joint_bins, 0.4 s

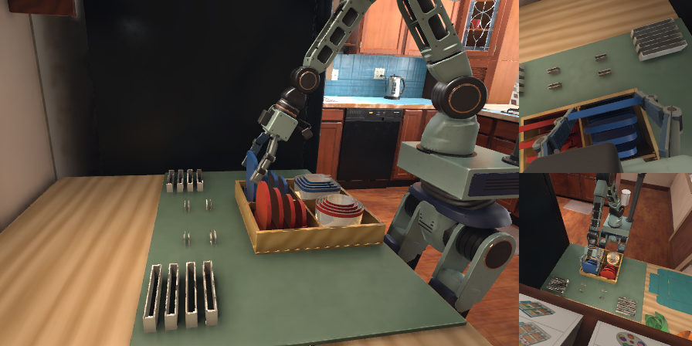R joints 23 28 14 121 -12 4 -1, 562 -76 116, 47 0 -88, 1 -100 0, 122. Torso joints 423. Base. Camera 718 786 408, -20 -93 -32, -98 19 4

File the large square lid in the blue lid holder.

119 138 118 128 128 117 130 208 128 128 128 128
